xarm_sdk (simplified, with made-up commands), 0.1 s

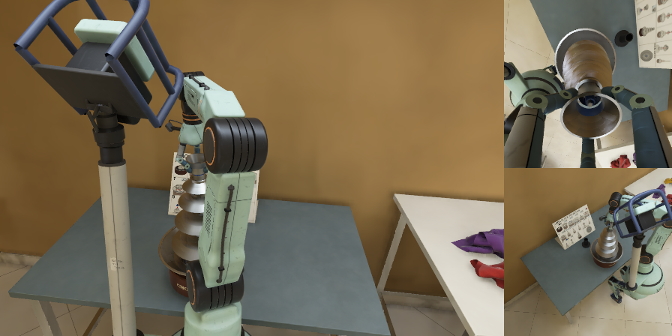R 265 115 462, 3 -1 -100, 66 -75 3, 42, tips 0 -25 146, 26 15 146, -26 16 146. Base. Camera -569 -122 913, 88 7 -47, 10 -99 4
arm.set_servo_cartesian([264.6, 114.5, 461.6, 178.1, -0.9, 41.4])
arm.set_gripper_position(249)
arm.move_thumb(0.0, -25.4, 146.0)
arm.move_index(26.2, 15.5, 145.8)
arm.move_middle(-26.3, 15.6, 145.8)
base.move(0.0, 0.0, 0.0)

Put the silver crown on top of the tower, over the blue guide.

arm.set_servo_cartesian([264.6, 114.5, 456.6, 178.1, -1.0, 41.4])
arm.set_gripper_position(162)
arm.move_thumb(0.0, -5.4, 137.0)
arm.move_index(-0.2, 0.9, 132.4)
arm.move_middle(0.4, 0.8, 132.4)
base.move(0.1, -0.2, 0.0)
